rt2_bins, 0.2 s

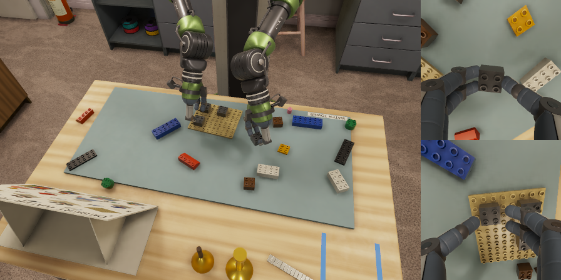R 426 -60 62, -6 0 -100, -99 9 6, 33, tips 0 -23 143, 12 27 146, -12 27 146. L 494 153 76, -1 0 -100, 80 60 -1, 25, tips 0 21 144, 12 -21 146, -12 -21 146. Base. Camera 1065 198 816, -57 -20 -80, -24 97 -6

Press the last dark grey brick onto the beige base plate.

0 117 101 141 128 124 127 166 128 124 130 128 129 128 128 128 128 115 96 130 128 131 86 235 128 128 128 128 128 128 128 128 128 128 128 128
